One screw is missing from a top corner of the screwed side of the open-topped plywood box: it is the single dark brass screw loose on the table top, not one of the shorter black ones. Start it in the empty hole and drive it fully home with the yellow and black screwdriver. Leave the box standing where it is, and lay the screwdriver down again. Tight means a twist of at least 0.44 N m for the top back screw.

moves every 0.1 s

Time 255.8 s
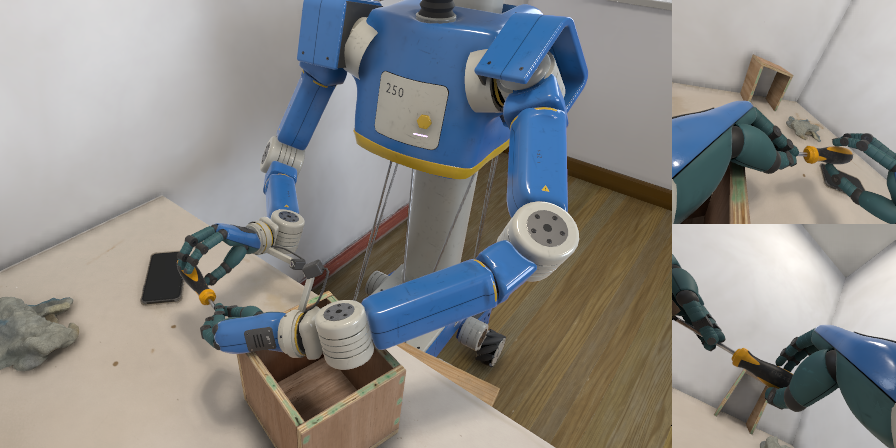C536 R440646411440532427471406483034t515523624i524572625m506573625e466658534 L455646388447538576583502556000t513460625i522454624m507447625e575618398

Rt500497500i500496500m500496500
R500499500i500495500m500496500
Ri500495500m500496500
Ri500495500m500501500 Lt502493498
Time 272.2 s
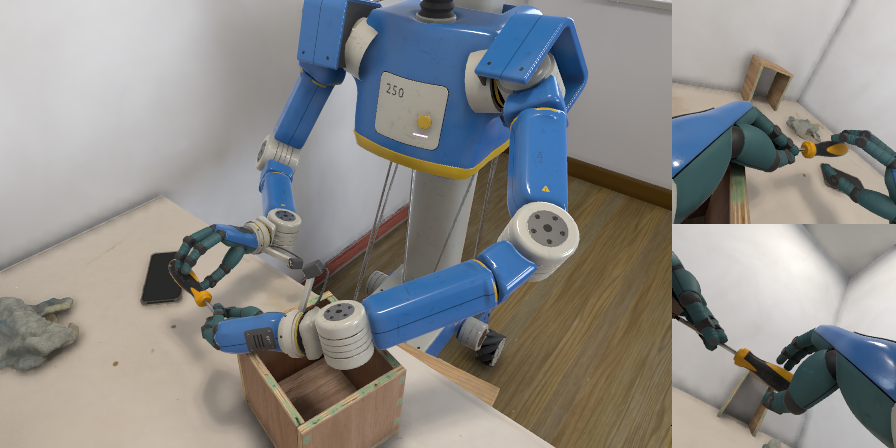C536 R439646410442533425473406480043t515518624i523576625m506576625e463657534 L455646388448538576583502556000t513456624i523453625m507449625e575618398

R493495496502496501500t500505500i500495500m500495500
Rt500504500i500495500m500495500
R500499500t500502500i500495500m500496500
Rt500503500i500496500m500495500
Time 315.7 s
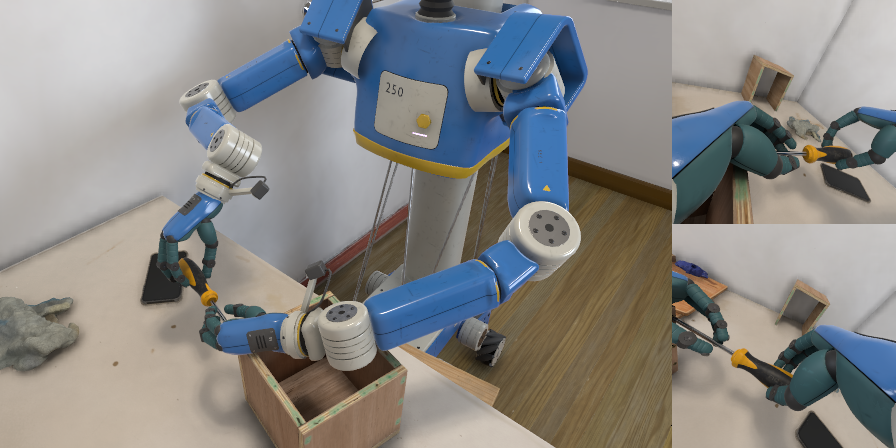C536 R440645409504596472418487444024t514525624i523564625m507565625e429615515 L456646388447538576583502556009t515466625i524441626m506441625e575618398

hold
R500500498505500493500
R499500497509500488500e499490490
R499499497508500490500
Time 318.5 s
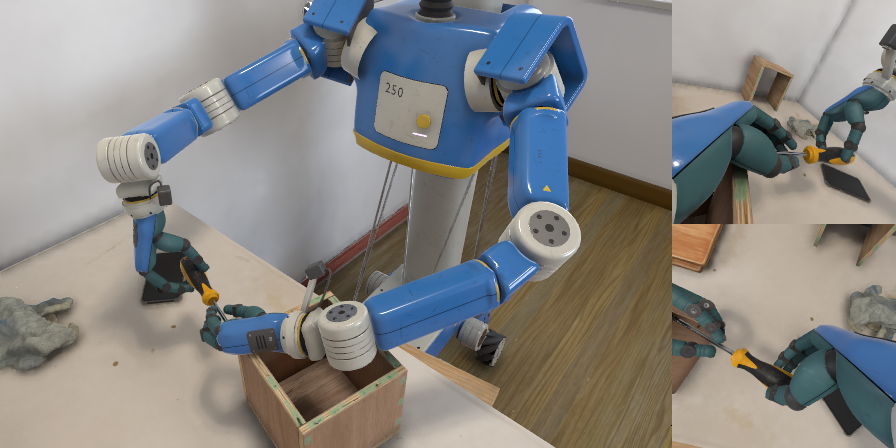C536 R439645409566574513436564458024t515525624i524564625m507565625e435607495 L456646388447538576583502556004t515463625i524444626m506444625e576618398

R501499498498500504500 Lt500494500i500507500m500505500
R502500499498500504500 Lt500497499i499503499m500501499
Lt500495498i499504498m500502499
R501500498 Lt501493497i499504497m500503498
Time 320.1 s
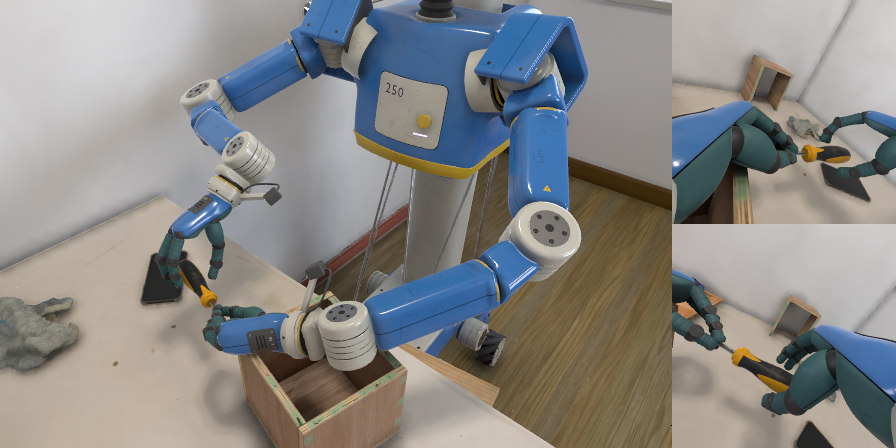C536 R440645410488591460423466446047t515516624i524577625m507578625e429616517 L456646388448538576583502556000t515458624i523450625m506447625e575618398

R504502504479500531500t500501500i500499500
R504503504479500531500e510523510
R503504503478500531500e511521506 Li500503499
R502505502479501531500e513521502
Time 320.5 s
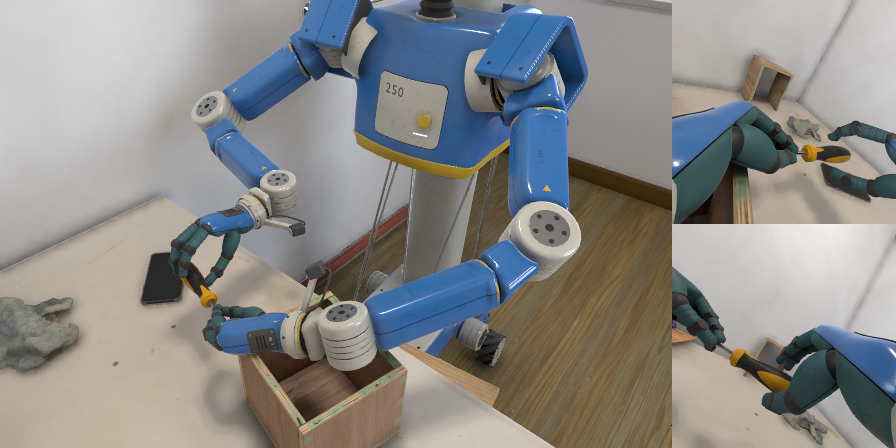C536 R440645411454561436447423464046t515516624i524577625m507577625e432625522 L456646388448538576583502556000t515458624i524450625m506447625e575618398

R502506501479501531500e514520497
R502505501483500525500
R501502500491500514500 Li499502499
hold
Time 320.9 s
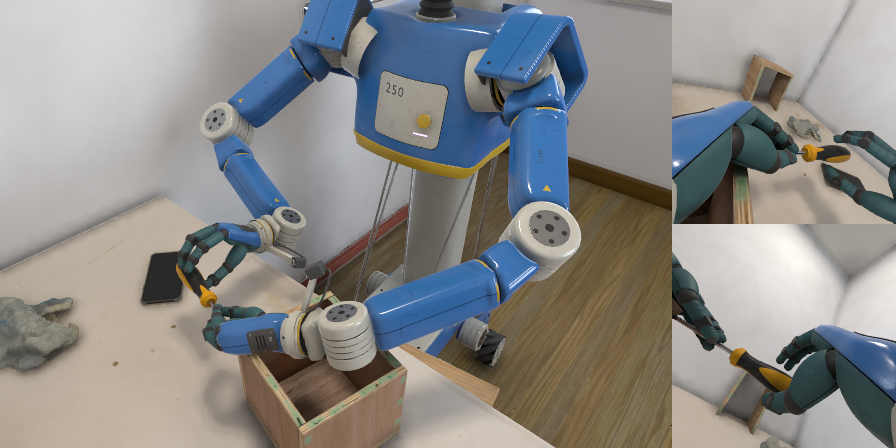C536 R441646411440533427472406481046t515516624i524577625m507577625e436631521 L456646388447538576583502556000t515458624i524450625m506447625e575618398

R500500499
R500500499500500500500
hold
Rt500505500i500495500m500495500
R499500497500499500500
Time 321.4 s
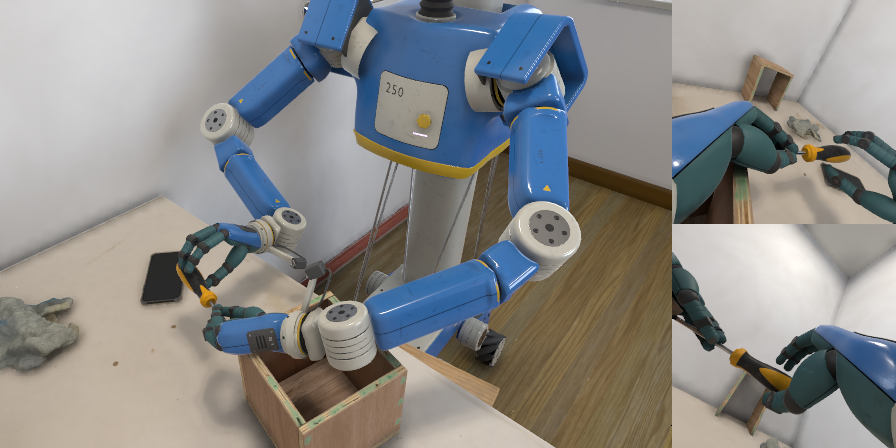C536 R441646411440533427472406481041t515518624i524574625m507575625e437632521 L456646388447538576583502556000t515458624i524450625m506447625e575618398

R498500496500498500500t500505500i500495500m500495500
Rt500504500i500495500m500496500
Rt500504500i500495500m500496500
R500499499t500504500i500495500m500496500
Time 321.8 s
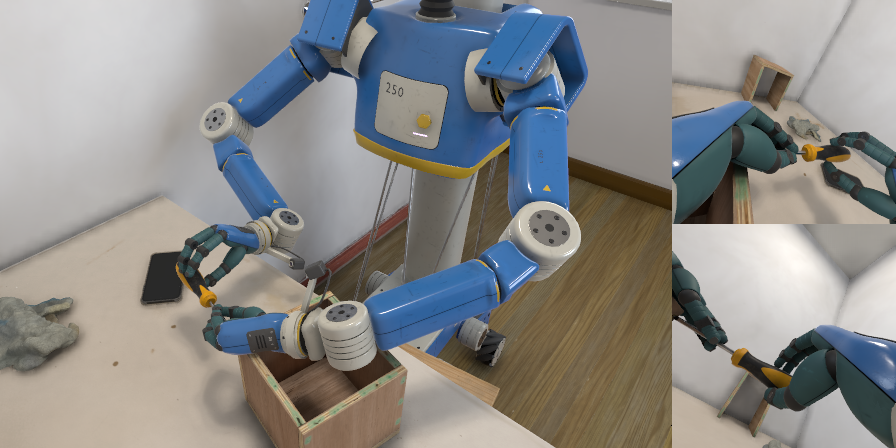C536 R440646410442533426472406480030t515523624i524568625m506569625e436631521 L456646388447538576583502556000t515458624i524450625m506447625e575618398

Rt500504500i500495500m500496500
Rt499500500i500495500m500496500
R500500499t500499500i500499500m500498500
Rt501516496i499493498m500494498
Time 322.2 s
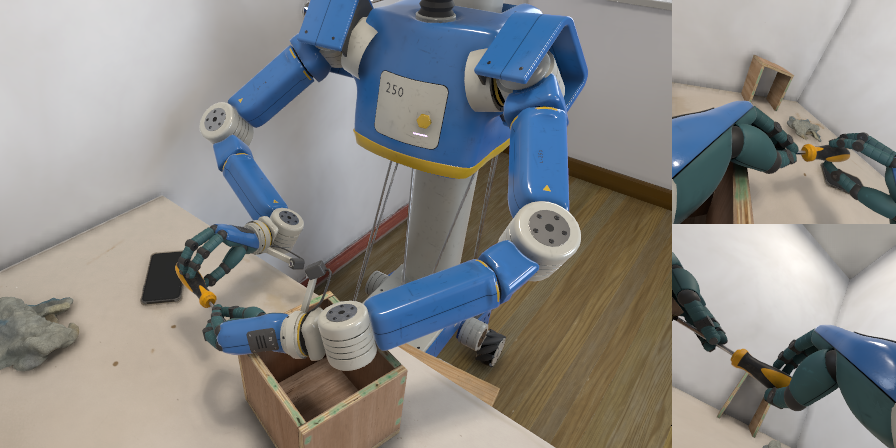C536 R440646410441533426472406481028t515523625i524565626m506566625e436631521 L456646388447538576583502556000t515458624i524449625m506447625e575618398

R501500498500499499500t503532489i498487495m499489495 Lt501496498i499502499m500502498
R502500497501499499500t505542482i497481493m499483492 Lt501501500i500498500m501499499
R502498496504499496500t505539483i497481493 Lt500506501i501492501m501495500
R502497496507500492500t505539482i497480492m499481491 Lt500507501i501491501m500495501
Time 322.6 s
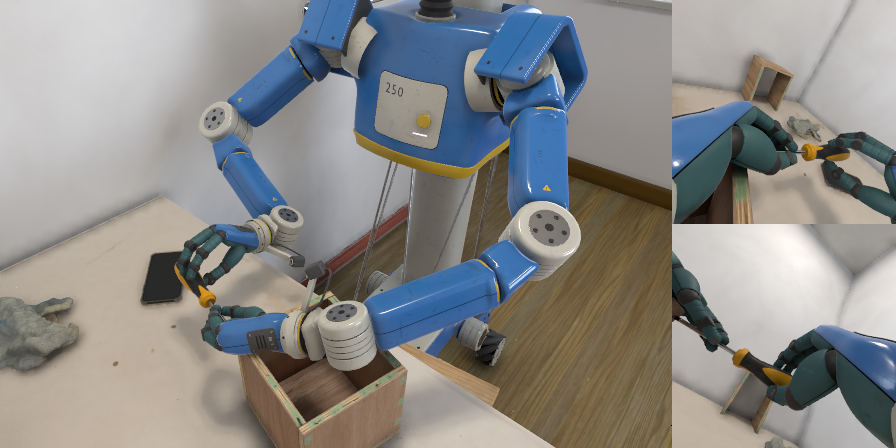C536 R440646409443538427468408477023t514527624i524564625m506566625e436631521 L456646388447538576583502556002t515461624i524445626m506444625e575618398

R502496497509500488500 Li500493500m500495500
R502496497510500486500e494492500 Lm500497500
R502497497509500488500e495492498 Li499500500m500499500
Lt500501500
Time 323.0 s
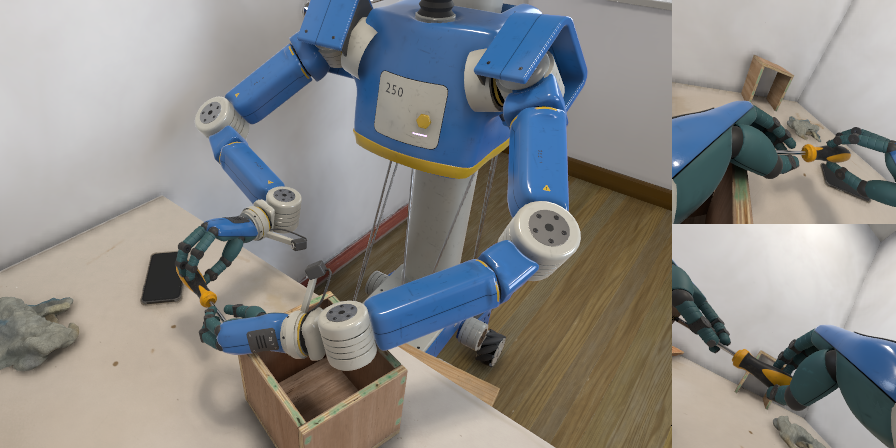C536 R440646409450554432454417467023t514526624i524563625m506565624e434628522 L456646388447538576583501556009t515465624i524440626m506440625e575618398

Li500501500
hold
Rt507540482i497481493m500483493
R502499497502499498500
R501498497508500489500
R501496496514501480500
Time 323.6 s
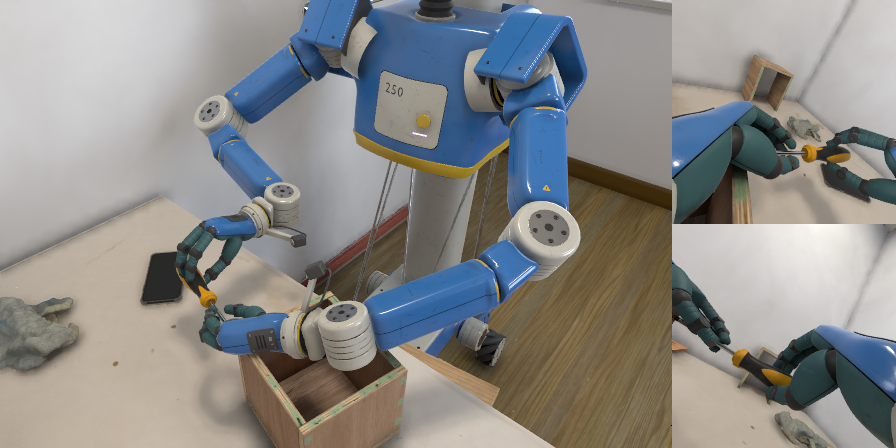C536 R440646409453560435449422464023t514526624i524563625m507565624e433627522 L456646388447538576583501556009t515465624i524441625m506440625e575618398

R501495496517501476500e491482492
R501495496517500476500
R502496496512499484500
hold
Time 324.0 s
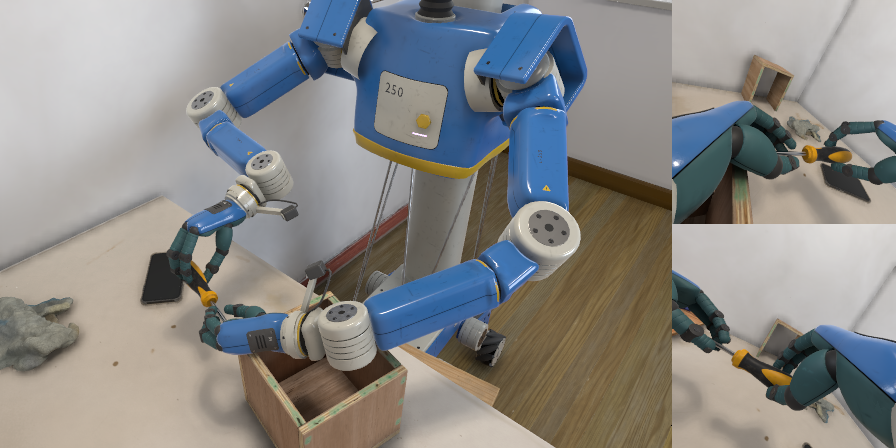C536 R440645409474582450429448452023t514526624i524563625m507565624e431621519 L456646388447538576583501556009t515465624i524441625m506440625e575618398

hold
hold
R501498496508500489500
R499497495515500479500
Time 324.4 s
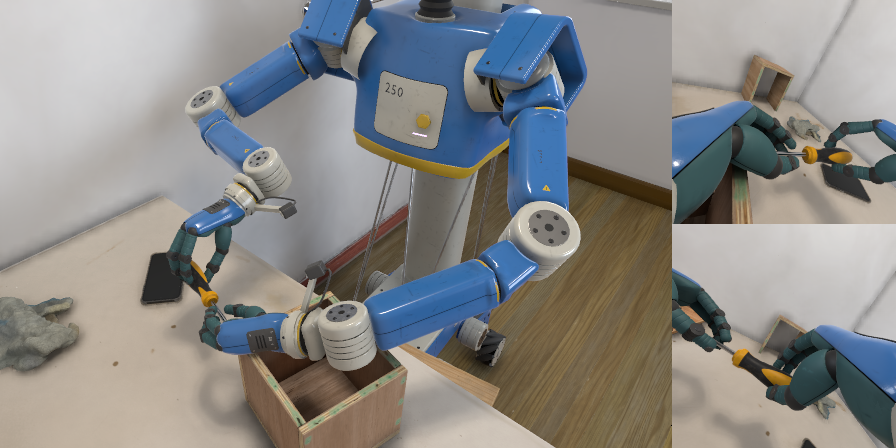C536 R440645410478586454427454450023t515526624i524563625m507565624e430620519 L456646388447538576583501556009t515465624i524441625m506440625e576618398

R498496494518500475500
R499497494517500476500t507541481e497483485
R500497495511499483500
hold
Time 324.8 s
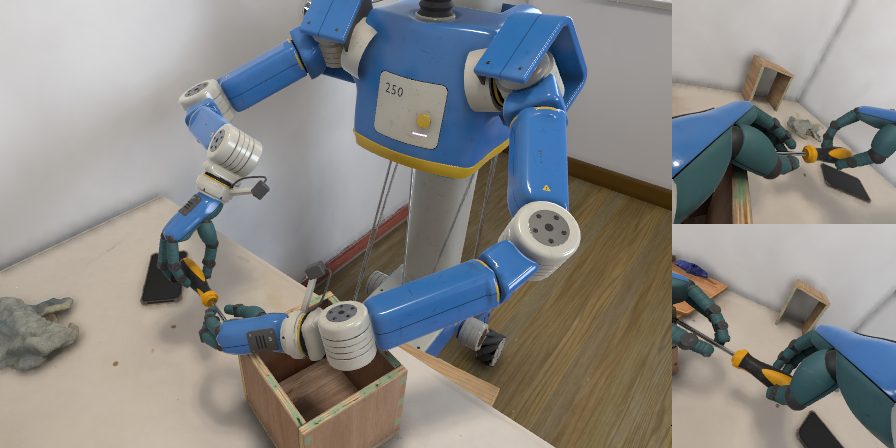C536 R440645409506596473418489444023t514526624i524563625m507565624e429614514 L456646388447538576583501556009t515465624i524441625m506440625e575618398

hold
hold
R501499496508500490500
R499499495515500480500
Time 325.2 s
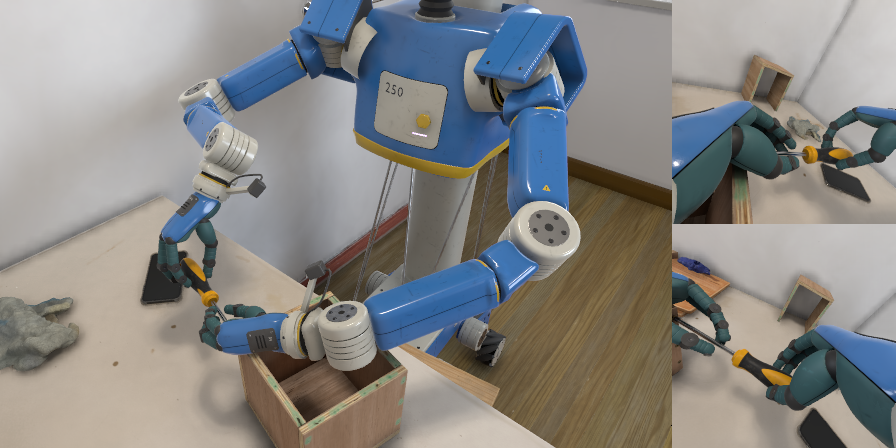C536 R440645409511597477417496444023t515526624i524563625m507565624e429614513 L456646388447538576583501556009t515465624i524441625m506440625e576618398

R498499494518500474500
R499500495517500475500
R501499496511500483500
Rt508541481
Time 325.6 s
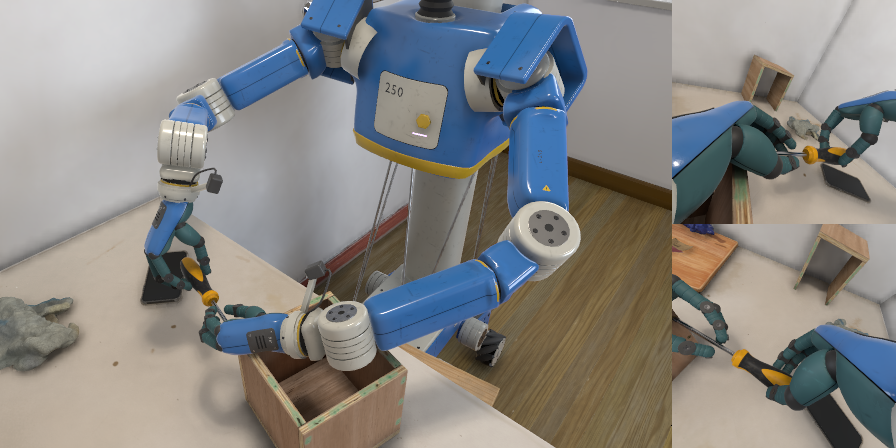C536 R440645409540592497421533448023t514526624i524563625m507565624e431610505 L456646388447538576583501556009t515465624i524441625m506440625e576618398

hold
hold
R501500496507499489500
R499501495514500479500
